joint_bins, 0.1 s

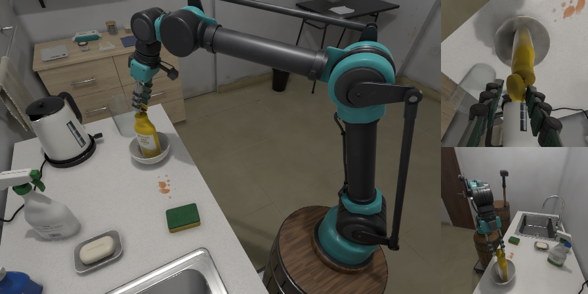R joints -39 20 85 4 70 -6, 765 433 242, 22 26 -94, -71 71 4, 35. Camera 46 501 697, 64 -31 -70, -45 -89 -1

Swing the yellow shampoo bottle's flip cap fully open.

121 127 129 107 128 136 60
